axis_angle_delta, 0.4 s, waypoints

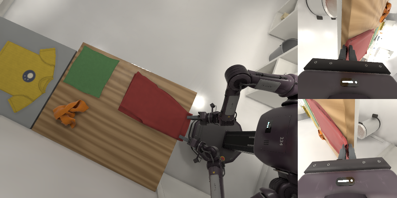R 449 -7 861, 82 20 -54, -56 7 -82, 8. L 465 130 861, 81 -16 -57, 57 -7 82, 8. Base. Camera 679 170 2011, 5 -19 -98, -95 -30 0

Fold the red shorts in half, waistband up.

right position: 0.6 -0.1 0.9; rotation: -0.02 1.00 0.01 1.6
left position: 0.6 -0.1 1.1; rotation: -0.02 1.00 -0.01 1.6; gripper: 0.8
base: 0.0 0.0 0.0
